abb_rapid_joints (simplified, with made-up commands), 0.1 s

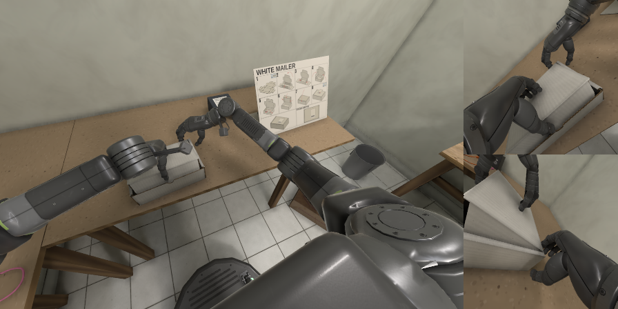R joints 51 27 -35 70 87 -63 -55, 599 -118 836, 14 31 -94, 37 87 34, 45, tips 15 17 125, 21 77 126, 4 76 125, -13 78 122, -27 80 109. L joints 73 22 -78 111 34 -87 72, 485 -4 887, 8 -2 -100, -98 18 -8, 79, tips 16 1 125, 21 -92 126, 4 -93 125, -13 -90 122, -27 -92 108. Torso joints 255. Base. Head -27 46. Camera 99 -37 1340, 56 -32 -77, -46 -89 3
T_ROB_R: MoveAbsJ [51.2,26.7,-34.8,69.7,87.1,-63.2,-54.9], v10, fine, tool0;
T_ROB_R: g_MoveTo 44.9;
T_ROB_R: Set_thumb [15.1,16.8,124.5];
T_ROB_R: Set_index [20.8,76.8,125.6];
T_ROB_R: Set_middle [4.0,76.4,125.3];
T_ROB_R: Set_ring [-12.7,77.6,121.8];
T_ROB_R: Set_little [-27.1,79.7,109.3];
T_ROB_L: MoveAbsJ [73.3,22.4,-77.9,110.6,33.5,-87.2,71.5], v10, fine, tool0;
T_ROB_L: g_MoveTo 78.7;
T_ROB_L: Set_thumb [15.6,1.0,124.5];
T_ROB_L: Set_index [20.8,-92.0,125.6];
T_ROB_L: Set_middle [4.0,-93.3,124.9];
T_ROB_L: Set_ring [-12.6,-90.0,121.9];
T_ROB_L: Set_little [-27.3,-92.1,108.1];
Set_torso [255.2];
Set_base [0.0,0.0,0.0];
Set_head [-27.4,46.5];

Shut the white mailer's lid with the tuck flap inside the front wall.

T_ROB_R: Set_thumb [15.2,16.8,124.5];
T_ROB_R: Set_index [21.0,75.9,125.7];
T_ROB_R: Set_middle [4.0,76.2,125.3];
T_ROB_R: Set_ring [-12.7,77.7,121.8];
T_ROB_R: Set_little [-27.2,79.8,109.3];
T_ROB_L: MoveAbsJ [73.5,21.1,-76.9,107.7,39.1,-88.6,69.4], v150, fine, tool0;
T_ROB_L: g_MoveTo 63.1;
T_ROB_L: Set_thumb [15.6,-11.1,124.5];
T_ROB_L: Set_index [20.8,-89.3,125.6];
T_ROB_L: Set_middle [4.1,-90.2,125.2];
T_ROB_L: Set_ring [-12.6,-88.0,121.9];
T_ROB_L: Set_little [-27.3,-90.3,109.0];
Set_base [0.2,0.0,0.0];
